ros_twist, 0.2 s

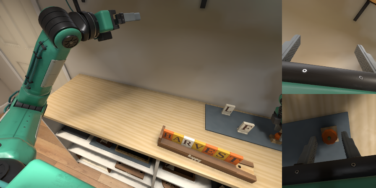R 670 -461 62, -1 -31 -95, -100 0 1, 49. L 577 259 494, 93 -35 -7, -31 -90 32, 110. Base. Camera 135 30 595, 70 27 -66, 35 -94 0

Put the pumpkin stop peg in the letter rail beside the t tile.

right_twist: {linear: {x: 0.001, y: -0.010, z: -0.038}, angular: {x: 0.00, y: 0.00, z: 0.00}}
right_gripper: {position: 0.049}
left_twist: {linear: {x: 0.000, y: 0.000, z: 0.000}, angular: {x: 0.00, y: 0.00, z: 0.00}}
left_gripper: {position: 0.110}
cmd_vel: {linear: {x: 0.000, y: 0.000}, angular: {z: 0.00}}
